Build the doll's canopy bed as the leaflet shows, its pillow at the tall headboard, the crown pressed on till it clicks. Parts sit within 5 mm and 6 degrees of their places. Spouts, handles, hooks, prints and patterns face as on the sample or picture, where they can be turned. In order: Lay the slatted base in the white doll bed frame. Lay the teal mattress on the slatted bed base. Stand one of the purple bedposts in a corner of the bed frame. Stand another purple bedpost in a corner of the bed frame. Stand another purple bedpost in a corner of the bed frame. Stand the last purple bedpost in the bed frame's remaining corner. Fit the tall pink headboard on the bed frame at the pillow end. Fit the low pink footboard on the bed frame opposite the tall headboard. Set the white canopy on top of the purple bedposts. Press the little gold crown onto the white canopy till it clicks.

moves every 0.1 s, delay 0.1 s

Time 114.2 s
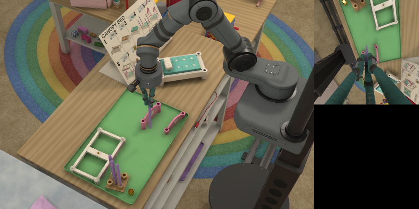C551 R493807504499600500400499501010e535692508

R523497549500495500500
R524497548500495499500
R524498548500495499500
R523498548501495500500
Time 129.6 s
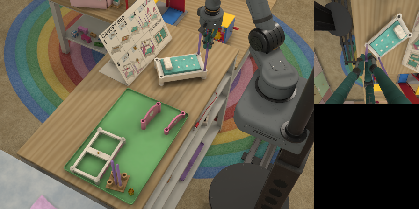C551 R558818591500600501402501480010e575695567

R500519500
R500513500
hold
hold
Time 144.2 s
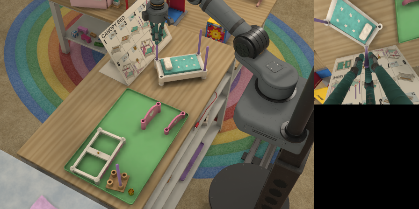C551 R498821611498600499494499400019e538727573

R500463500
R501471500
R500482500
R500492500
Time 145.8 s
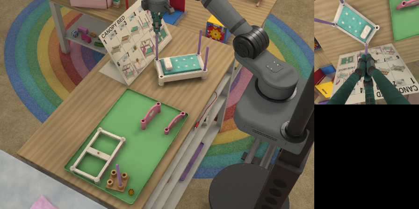C551 R498811611498600499494499400002e539723572

R500515500
R501520500
R500521500
R499516500
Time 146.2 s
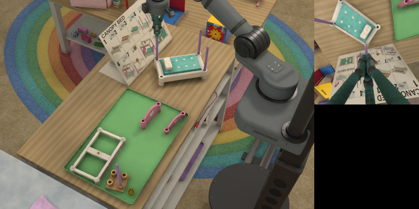C551 R498815611498600500494499400002e539724572

R500511499
hold
hold
R500504500
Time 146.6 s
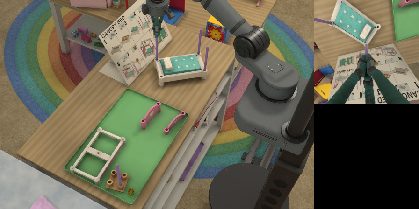C551 R498815611498600500494499400002e539724572

R501498500
R500493500
R500488499
R500483497
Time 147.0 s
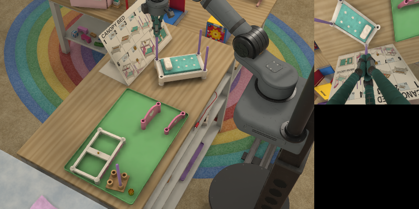C551 R498813611498600499494499400002e539723572

R498481491
R495483476500499499500
R492486460500499499526
R490492451
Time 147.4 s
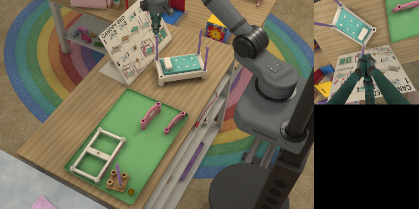C551 R496806602498600499495499400002e539714565

R489496447e497479472
R489500448500499499500
R490501449
R489502448
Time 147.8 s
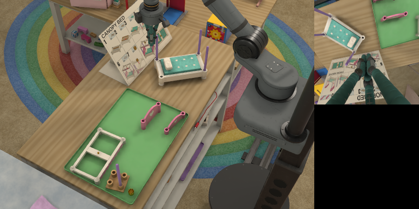C551 R491805579499600500495500400008e538706552

R489502447
R490502448499499500500
R490502449
R489502449500499499500
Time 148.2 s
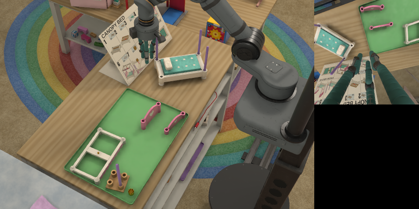C551 R486806556499600499496499400028e534702540

R489503448
R489503448
R489502448
R489502448499499500500
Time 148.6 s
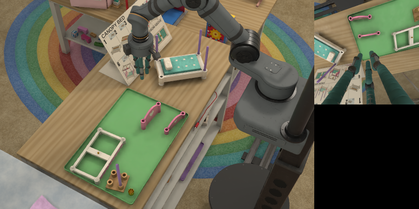C551 R481807534499600500497500400028e530701526

R490502448
R490503448500499500500
R489502449
R489502448500499500500
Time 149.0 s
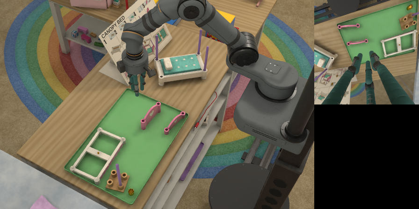C551 R475808508500600500498500400028e525702513

R489502448
R489503448500499500500
R489503448
R489503448
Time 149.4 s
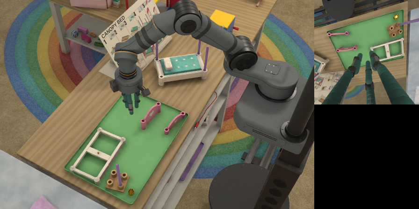C551 R471809489500600500499500400028e520705498

R489502449499499500500
R489502449
R489502449
R489502448500499501500
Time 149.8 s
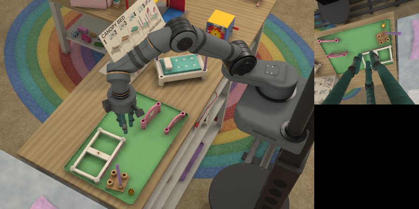C551 R466810463501600499500499400028e516711484

R489503448
R489503449500499500500
R490502453
R492502462
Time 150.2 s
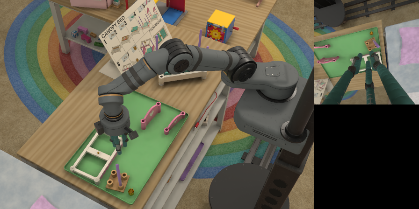C551 R461811442501600500501500400028e512720468

R494501473
R496500487
hold
hold
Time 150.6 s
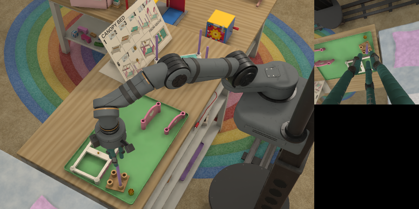C551 R460811437501600500501500400028e511724462

R500500500
R500502499
R500510499
R500519500499499501500
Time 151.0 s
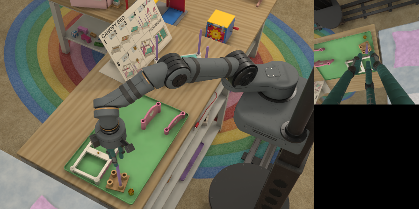C551 R460813437500600500501500400028e511724462

R500524500
R500524501500500500500
R500522499
R500519499
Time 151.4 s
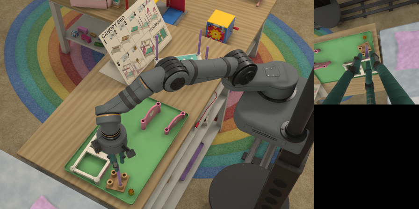C551 R460823437500600499502499400028e509729462

R500511500
hold
hold
R500500499500500500472
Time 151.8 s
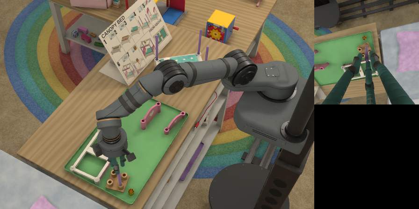C551 R460826437500600499502499400028e509730462

R500500499
R500500500
hold
hold
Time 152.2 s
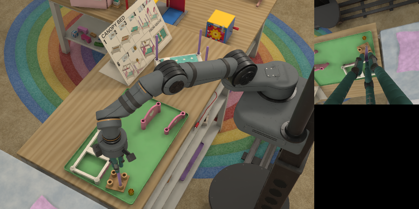C551 R460826437500600499502499400012e509730462

hold
hold
hold
hold
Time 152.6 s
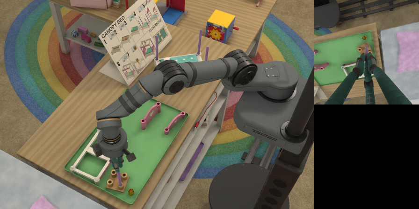C551 R460826437500600499502499400010e509730462

hold
R500488500
R500477501
R502470505
R504469512
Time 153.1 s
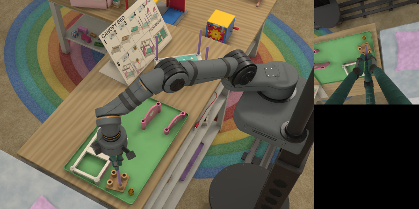C551 R460818438500600499502499400010e510725463

R508472527
R512478542500501500500
R515484551e513473541
R516489553500501499500
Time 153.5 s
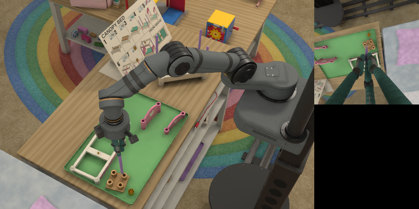C551 R464808450499600499501499400010e516712476

R516492554
R516494553500501499500
R516494553
R516494553501501499500
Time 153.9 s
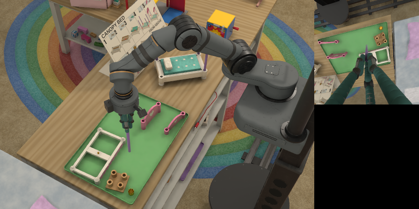C551 R471805474499600499500499400010e523704493

R515494553501501499500
R515495552
R515495552500501500500
R516496553500502500500
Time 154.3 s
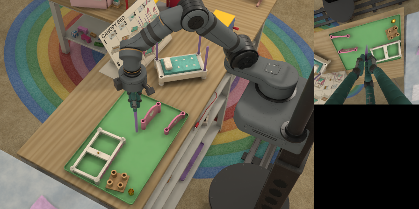C551 R478803497499600499499499400010e529698507

R516498554
R516500554501501499500
R515501553
R515503553501501500500
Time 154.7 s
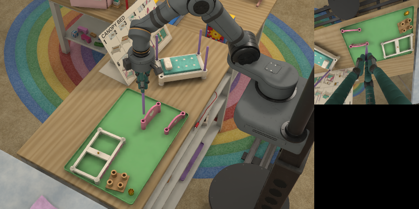C551 R486802523499600499497499400010e535696521

R516504554
R516505554500501500500
R516507553
R515508553501501500500
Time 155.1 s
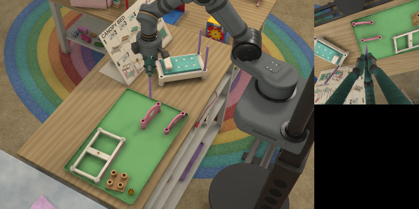C551 R492804543499600499496499400010e540696534

R515509553
R515510552501501500500
R515511552
R514510549500501500500
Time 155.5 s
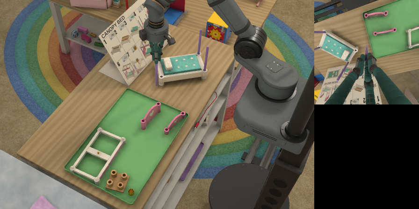C551 R499808566499600500495500400010e542700548

R511508539
R508505527501501501500
R504502513
R501500504
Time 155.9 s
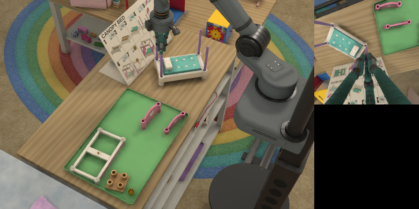C551 R504811581499600500493500400010e545703555

hold
hold
hold
R499505499
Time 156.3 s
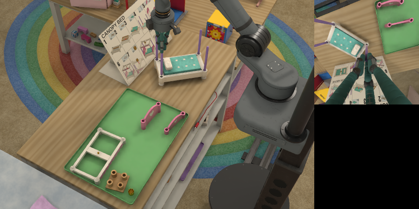C551 R504811581499600500493500400010e545703555

R498509499
R499512499
R500513500
R500514500
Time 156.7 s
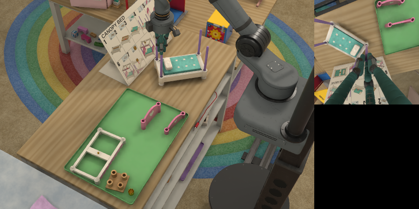C551 R503815581499600500494500400010e543705556

R500517500
R500522500
R500522500
R500515500
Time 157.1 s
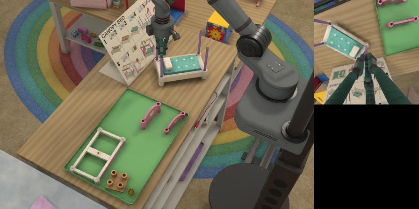C551 R503821581499600500493500400011e541708557

hold
hold
R501503500
R500501500499500499510
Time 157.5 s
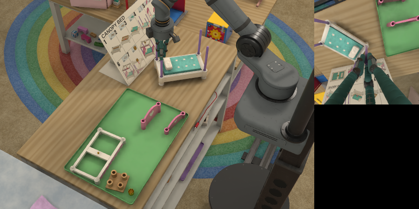C551 R503822581498600501494500400010e540708557

R500500500499500499508
hold
hold
R500499500
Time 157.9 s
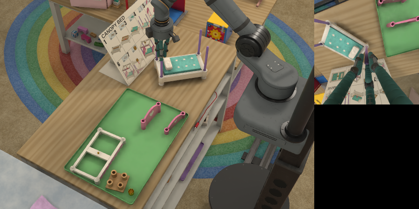C551 R503822581499600500494500400019e540709558

R500494500
R500487500
R500478500
R500473500
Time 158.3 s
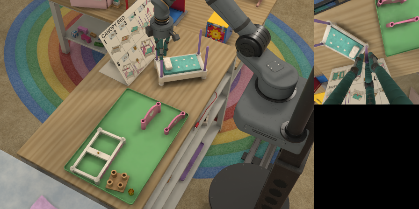C551 R503818581499600500493500400019e542706556

R500477500
R500484500
R500493501
R500498501
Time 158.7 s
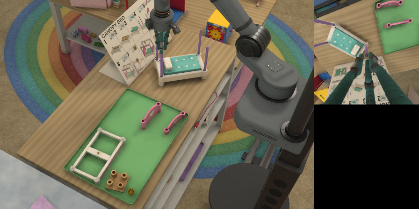C551 R503809581499600500494500400019e545702555

R500500500
R500500500500500500481
hold
hold
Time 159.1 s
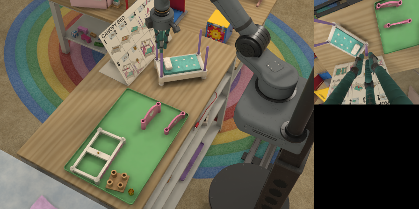C551 R503809581499600500494500400014e545702555

hold
hold
hold
R500501500
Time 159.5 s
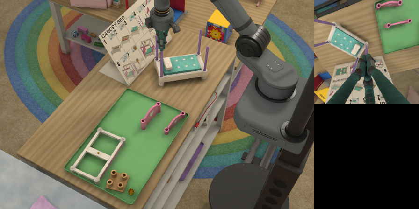C551 R503809581499600500494500400002e545702555

R500505500
R500510500
R500513500
R500514500
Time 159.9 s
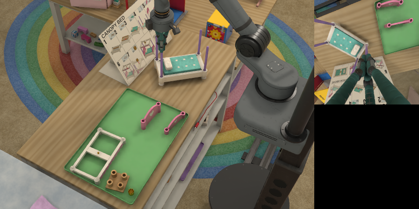C551 R503812581499600500493500400002e544704555

R501516499
R500519499
R499515500
hold
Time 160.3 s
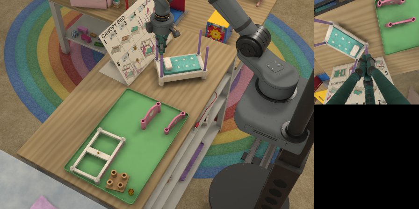C551 R503816581499600500494500400002e542705556

hold
R501504500
R501498500
R500494500
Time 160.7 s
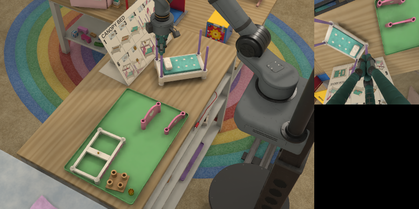C551 R503815581499600500494500400002e543705556

R500489499
R500485497
R499484492500500500531
R496489479
